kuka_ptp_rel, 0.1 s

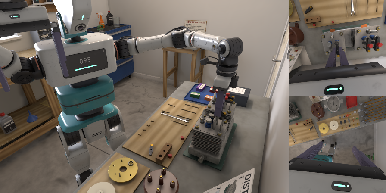R joints 151 28 -122 75 -41 107 -140, 420 -200 461, 0 0 -100, 0 -100 0, 128. L joints 106 40 -104 56 -78 94 39, 585 369 207, 0 0 -100, -41 91 0, 14. Torso joints 390. Base. Camera 953 -205 652, -73 46 -50, 55 83 -5

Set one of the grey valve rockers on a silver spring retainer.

L: PTP_REL {A1 -0.24, A2 0.07, A3 -0.02, A4 0.12, A5 -0.06, A6 -0.27, A7 0.04}
L: GRIP(0.0)
